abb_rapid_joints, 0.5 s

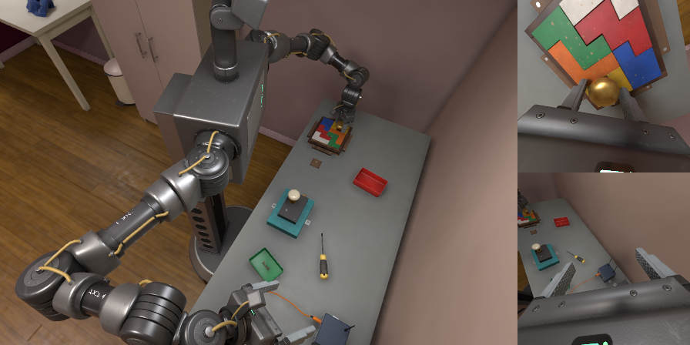R joints 85 123 -65 124 -46 37 -119, 325 -519 508, 71 48 -52, 68 -65 33, 110. L joints 53 56 -74 81 -72 -17 138, 469 466 56, 0 0 -100, -46 89 0, 59. Torso joints 918. Base. Camera 277 -649 1173, -11 55 -83, 98 22 2
T_ROB_R: MoveAbsJ [85.4,123.2,-64.7,124.0,-45.7,36.7,-118.9], vmax, fine, tool0;
T_ROB_R: g_MoveTo 110.0;
T_ROB_L: MoveAbsJ [53.3,55.5,-74.0,81.2,-71.7,-17.3,137.6], vmax, fine, tool0;
T_ROB_L: g_MoveTo 58.7;
Set_torso [917.9];
Set_base [0.0,0.0,0.0];

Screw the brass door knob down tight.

T_ROB_R: MoveAbsJ [85.3,123.1,-64.5,124.0,-45.8,36.7,-118.7], vmax, fine, tool0;
T_ROB_L: MoveAbsJ [54.3,55.6,-75.6,81.4,-71.1,-16.8,136.1], vmax, fine, tool0;
T_ROB_L: g_MoveTo 47.7;
Set_torso [917.0];
